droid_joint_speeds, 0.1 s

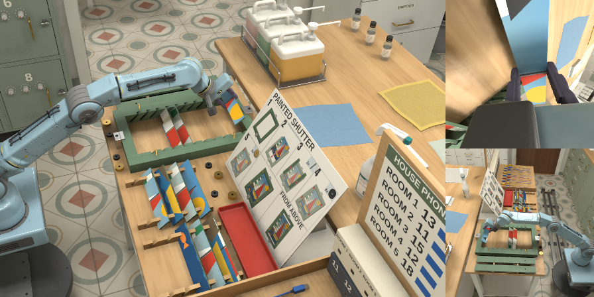R joints 7 50 11 39 -26 61 -101, 841 -41 931, 64 -2 -77, 77 -7 64, 39. Torso joints 290. Base. Camera 329 -1312 1968, 28 69 -67, 93 -36 2

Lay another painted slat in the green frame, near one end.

[-0.04, 0.07, -0.01, 0.21, 0.03, -0.32, 0.20, 0.60, 0.000, 0.000, 0.000, 0.00]
